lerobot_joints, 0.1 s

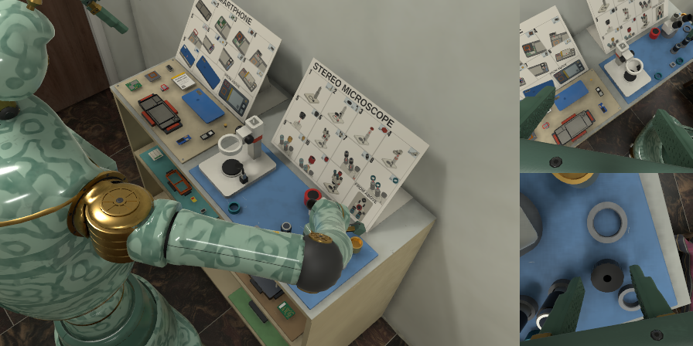R joints 86 65 -123 90 100 -56 -113, 405 -440 42, -1 0 -100, -41 -91 0, 52. L joints 93 54 -50 118 130 -106 -143, 453 175 496, 40 -46 -80, -85 -50 -14, 110. Torso joints 367. Base. Camera -123 -657 1139, 48 37 -80, 61 -79 0
{"right_j1.pos": 85.7, "right_j2.pos": 65.0, "right_j3.pos": -123.1, "right_j4.pos": 89.6, "right_j5.pos": 100.1, "right_j6.pos": -56.4, "right_j7.pos": -113.0, "right_grip.pos": 47, "left_j1.pos": 92.9, "left_j2.pos": 53.7, "left_j3.pos": -50.5, "left_j4.pos": 117.7, "left_j5.pos": 129.6, "left_j6.pos": -106.3, "left_j7.pos": -142.9, "left_grip.pos": 100, "t1.pos": 367.5, "forward.pos": 0.0, "left.pos": 0.0, "turn_left.pos": 0.0}

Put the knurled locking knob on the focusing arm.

{"right_j1.pos": 83.6, "right_j2.pos": 63.8, "right_j3.pos": -122.9, "right_j4.pos": 87.7, "right_j5.pos": 99.4, "right_j6.pos": -54.3, "right_j7.pos": -113.9, "right_grip.pos": 47, "left_j1.pos": 92.9, "left_j2.pos": 53.7, "left_j3.pos": -50.5, "left_j4.pos": 117.7, "left_j5.pos": 129.6, "left_j6.pos": -106.3, "left_j7.pos": -142.9, "left_grip.pos": 100, "t1.pos": 367.5, "forward.pos": 0.0, "left.pos": 0.0, "turn_left.pos": 0.0}
